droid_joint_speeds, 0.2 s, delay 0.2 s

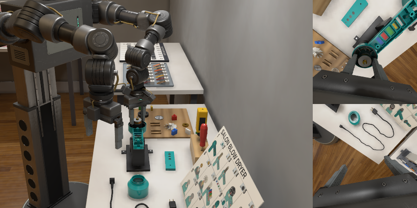R joints 110 20 -137 51 -70 39 -147, 670 -369 349, 0 0 -100, 100 -5 0, 110. L joints 90 6 -113 95 -68 -2 -23, 480 56 170, 0 0 -100, -37 -93 0, 46. Torso joints 852. Base. Camera 1304 -1054 900, -50 76 -43, 83 56 2

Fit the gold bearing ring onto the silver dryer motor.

[0.00, 0.00, 0.00, 0.00, 0.00, 0.00, 0.00, 0.00, 0.07, 0.03, 0.05, 0.09, -0.05, 0.05, 0.06, 0.58, 0.001, 0.000, 0.000, 0.00]
